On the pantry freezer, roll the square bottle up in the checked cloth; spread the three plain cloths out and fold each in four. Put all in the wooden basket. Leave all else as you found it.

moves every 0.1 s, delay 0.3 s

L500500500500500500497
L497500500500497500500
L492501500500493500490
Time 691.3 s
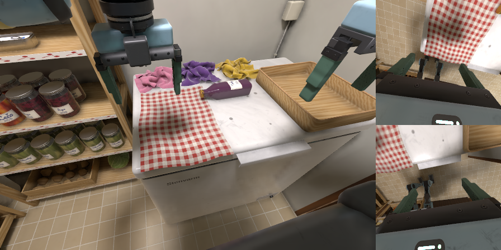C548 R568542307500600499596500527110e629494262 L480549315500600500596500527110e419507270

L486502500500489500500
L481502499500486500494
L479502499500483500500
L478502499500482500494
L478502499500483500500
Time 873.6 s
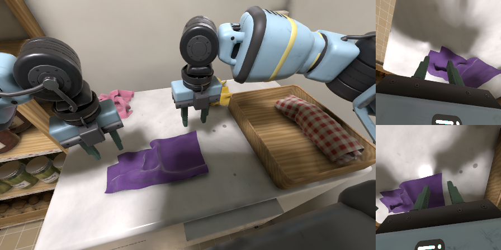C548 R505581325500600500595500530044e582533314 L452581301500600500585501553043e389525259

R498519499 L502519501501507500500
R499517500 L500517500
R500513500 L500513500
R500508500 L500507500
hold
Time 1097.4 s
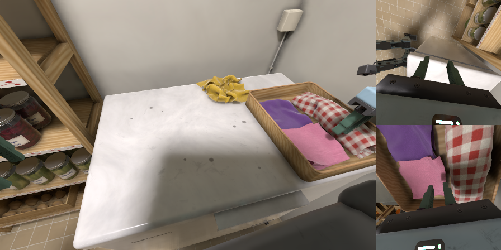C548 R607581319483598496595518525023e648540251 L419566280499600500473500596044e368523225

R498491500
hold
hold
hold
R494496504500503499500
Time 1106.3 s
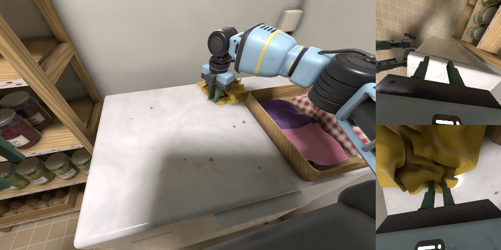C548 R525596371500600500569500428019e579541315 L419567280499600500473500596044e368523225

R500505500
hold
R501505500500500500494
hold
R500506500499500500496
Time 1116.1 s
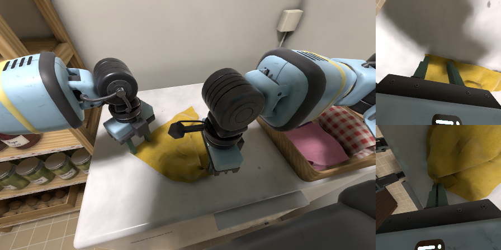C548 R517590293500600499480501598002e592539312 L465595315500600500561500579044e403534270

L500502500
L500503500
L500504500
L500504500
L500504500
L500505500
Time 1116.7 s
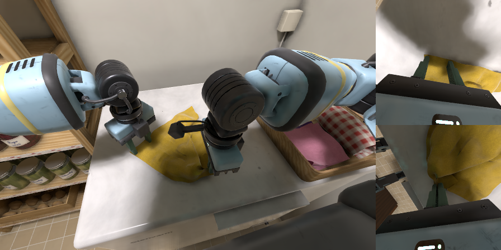C548 R517590293500600499480501598002e592539312 L466596315500600500561500579044e403535271

hold
L500504500
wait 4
L500504500500500500496
hold
hold
hold
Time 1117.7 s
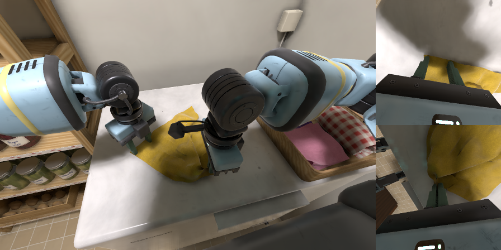C548 R517590293500600499480501598002e592539312 L466596315500600500561500579044e403535271

L500504499500500500495
hold
hold
hold
L500503500500500500496
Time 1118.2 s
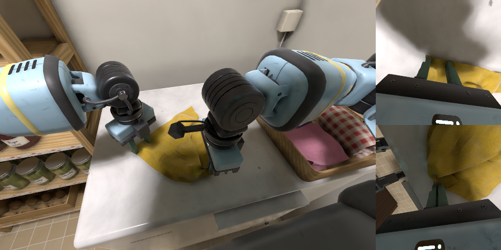C548 R517590293500600499480501598002e592539312 L466596315500600500561500579036e403535271

hold
L500504500
hold
L499504500500500500495
hold
hold
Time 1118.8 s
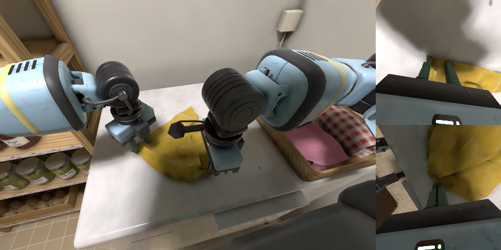C548 R517590293500600499480501598002e592539312 L466596315500600500561500579032e403535271

hold
L500504500500500500495
hold
hold
hold
L500504500500500500495
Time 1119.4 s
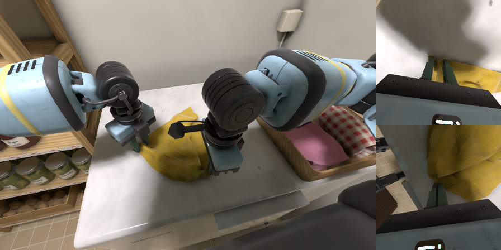C548 R517590293500600499480501598002e592539312 L466596315500600500561500579022e403535271

hold
hold
hold
L499504500500500500496
hold
hold
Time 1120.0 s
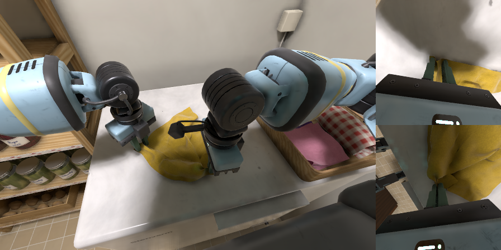C548 R517590293500600499480501598002e592539312 L466596315500600500561500579018e403535271

hold
L500504500500500500494
hold
L500504500500500500497
hold
L499504500500500500497
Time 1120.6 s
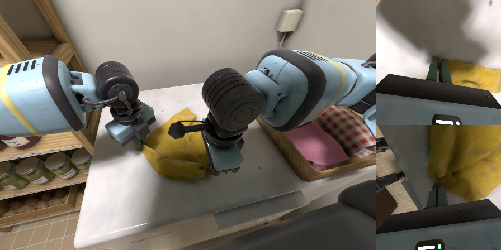C548 R517590293500600499480501598002e592539312 L466596315500600501561499579007e403535271

hold
hold
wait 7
R500495503501501500500 L497497500501498501500
R500489507503502501500 L495489499502495501500
R500483510504503501500 L494479500504492501500
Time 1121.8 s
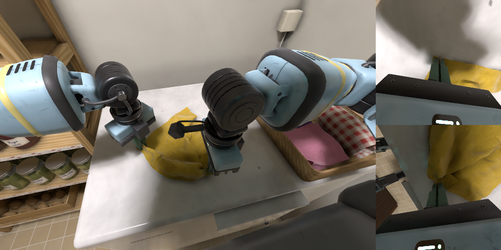C548 R517590293500600499480501598002e592539312 L466596315501600501561499579002e403535271

R500479512505504501500 L493473500505491501500
R499476515506504502500 L492471500505490501500
R499476516506503502500 L492471500505490501500
R499476517505503501500 L493471501505490501500
R499475518506503501500 L494471502505490500500
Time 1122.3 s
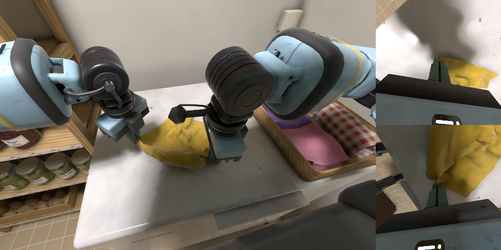C548 R517583297499600505485495599002e593535311 L463588315499600506552495585002e400531268

R499476519507501502500 L495471503506489500500
R498476519507498502500 L495472504507488499500
R499476520507497501500e502486497 L494473506508489499500e497482492
R498476521508498501500 L494474507508489499500
R498477521508498501500 L495475507508489499500
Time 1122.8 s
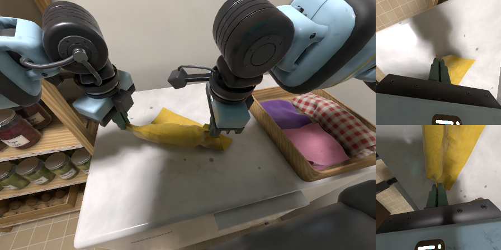C548 R516568308495598517489482598002e594529310 L459571316495598517532485593002e398522265

R498478521507497501500 L495475507507490499500
R498478522507497501500 L495475508507490500500
R498477522507498501500 L496476508508489500500
R497477521507498501500 L497476508508490499500
R497478521507497501500 L497477508508491498500
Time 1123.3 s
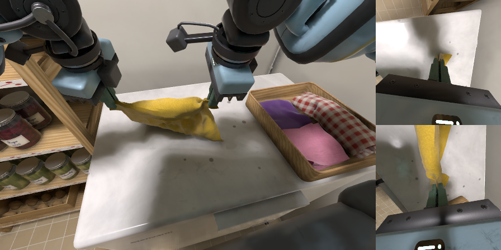C548 R515555319492595530485469594002e594522309 L456556319492595530512471595002e397514261

R497478522507497501500 L497477508507492498500
R496478523507498501500e497490498 L497478508507492498500
R496479523507498500500e496489498 L497478508507492497500
R496479522507498500500 L497479509507492497500
R496481521507498501500 L497481508507492498500
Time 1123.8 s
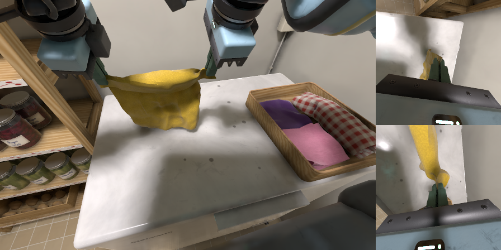C548 R513543331489590541481457588002e593518308 L454543324488590541495458590002e398508259

R497483519506498501500 L498484507506493498500
R497487515504498500500 L499488506505495499500
R498491510503499500500 L499492504504496499500
R499496505502499500500 L499496502
hold
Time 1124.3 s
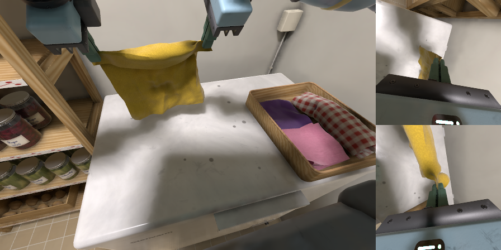C548 R510532343486585551478447582002e590514308 L453533328486585550480448583002e399504258

hold
R500500500
hold
hold
hold
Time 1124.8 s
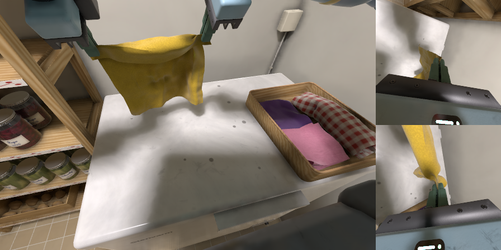C548 R510531345485584552477446581002e590514308 L453531329485584552478446581002e400503258

hold
hold
hold
hold
hold
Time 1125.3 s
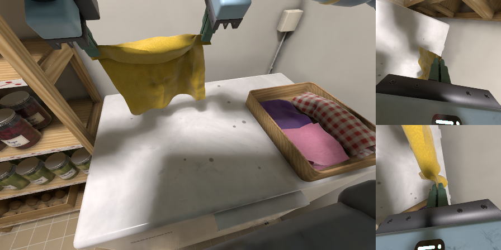C548 R510530345485584552477446581002e590514308 L453531329485584552478446581002e400503258

hold
hold
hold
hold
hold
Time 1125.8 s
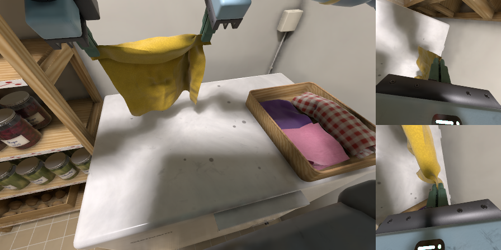C548 R510531345485584552477446581002e590514308 L453531329485584552478446581002e400503258

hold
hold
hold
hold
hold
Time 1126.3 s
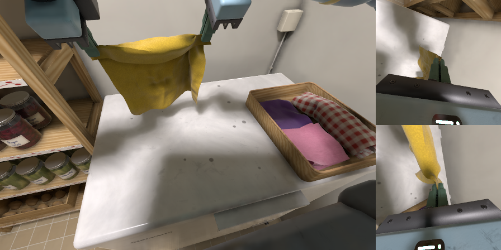C548 R510531345485584552477446581002e590514308 L453531329485584552478446581002e400503258

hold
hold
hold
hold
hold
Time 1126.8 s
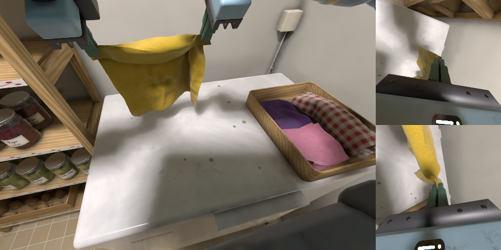C548 R510531345485584552477446581002e590514308 L453531329485584552478446581002e400503258

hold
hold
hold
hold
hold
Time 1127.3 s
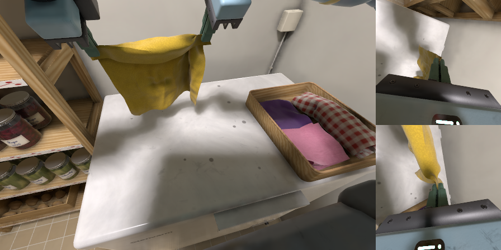C548 R510531345485584552477446581002e590514308 L453531329485584552478446581002e400503258

R500502501500501498500 L500502500499499501500
R499504501500503496500 L500504501
R498507502500504495500 L500506503498498502500
R498509503500504493500 L499507503497498503500
R498510503499504492500 L500508503497498503500
R498508502499504493500 L500508503497498503500
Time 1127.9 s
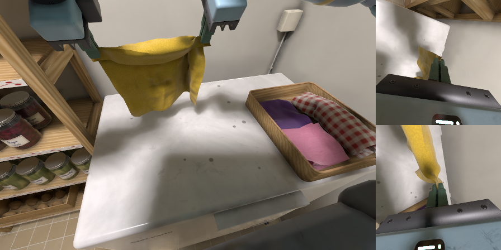C548 R510532345490584553477447581002e588513308 L453532329483584551477446581002e400503258

R498508501500504493500e487493500 L500507502497498503500
R499507502500504494500e489490498 L500506502497498502500
R499505501500503495500e492491498 L500505502e505498502
R499503501500502497500e494493498 L500504501499499501500
hold
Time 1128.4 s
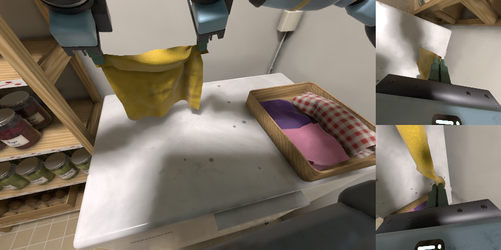C548 R509536346504585552477450583002e581511309 L453536331477586545477450584002e404503261

R500501500
hold
hold
hold
hold
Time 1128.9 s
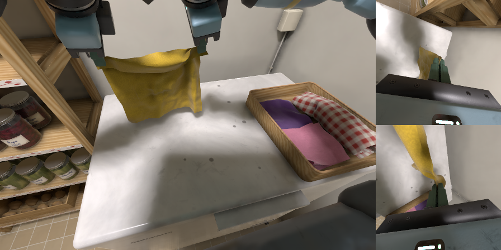C548 R508537347511585552477451584002e578508308 L453538331475587543477451584002e406503262

hold
hold
hold
hold
hold
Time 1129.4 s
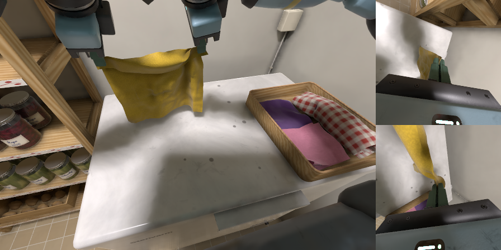C548 R508537347510585552477451584002e578508308 L453538331475587543477451584002e406503262

hold
hold
hold
hold
hold
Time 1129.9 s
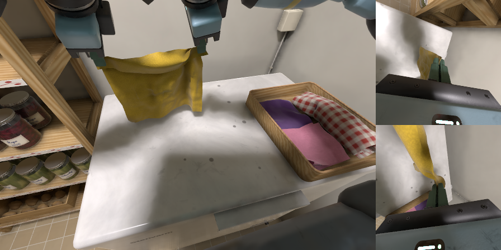C548 R508538347510585552477451584002e578508308 L453538331475587543477451584002e406503262

hold
hold
hold
hold
hold
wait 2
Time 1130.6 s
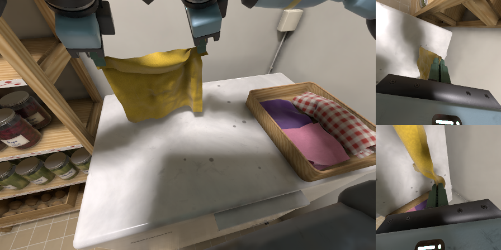C548 R508538347510585552477451584002e578508308 L453538331475587543477451584002e406503262

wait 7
R501506499499500499500 L501506499499500500500
R501512497498499499500 L501512497
R502517494498499499500 L502517494498500500500
R503519490498500499500 L503518491498500499500
R504519486498500499500 L504519487497500499500
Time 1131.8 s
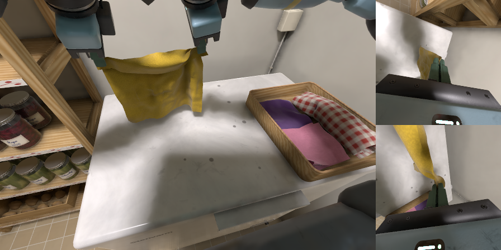C548 R508538347511585552477451584002e578508308 L453538331475587543477451584002e406503262

R504518483497500499500 L504518484
R504517482497500499500e506503500 L504517482497500499500
R504516483497500500500e507498498 L504517482497500499500
R505517483496500500500e509496497 L505517483496500499500
R505517482496499500500e508499498 L505517483496500498500
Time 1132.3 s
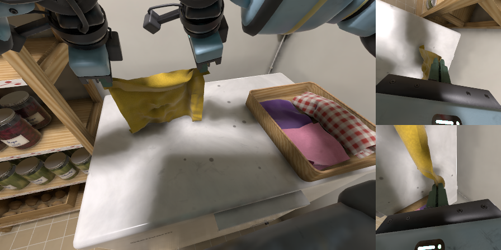C548 R510547341512586549475455586002e581513310 L454547326476589540476455586002e403507262

R505517482496499500500e506504500 L505516482496500498500
R505517482496500500500e505506501 L504516482497500498500
R504516482495500500500e505506501 L504517482496500498500
R504516482495499500500 L505517482495500498500
R505516482494499501500 L505516482496500498500
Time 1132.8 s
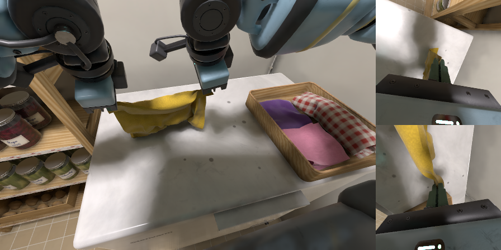C548 R513558331512590543475461589002e584513309 L457558315479592534475461589002e401510262

R505516482494500501500 L505516481496500498500
R505516482494499501500 L505516481495501498500
R505516481494499501500 L504516482495501497500
R506516481494499501500 L504516481495500497500
R505516481494499501500 L505515481495500497500e498505500
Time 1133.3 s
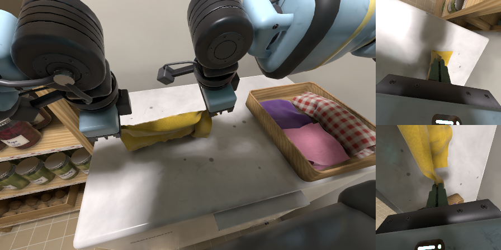C548 R516567321511593534474470592002e587517310 L460567305482595527474469591002e398514262

R506515480494500502500 L506515480494500497500
R506514480493500502500 L505515480494500497500
R506515480492499501500 L505514479494500496500
R505514480492499501500e509506499 L505514480494500496500
R506514480492500502500 L505515480493501496500
